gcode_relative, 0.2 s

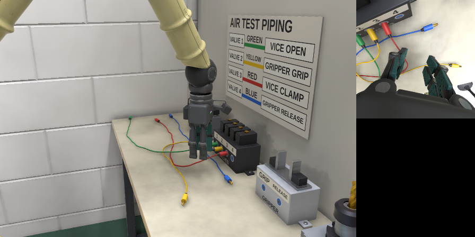R 685 -326 87, 1 0 -100, -84 -55 -1, 50. Base. Camera 95 -991 479, 57 76 -32, 79 -61 -1

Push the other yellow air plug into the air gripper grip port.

G91 G1 X-15.8 Y-9.3 Z-2.0 A0.1 B0.1 C-15.4 S50.2
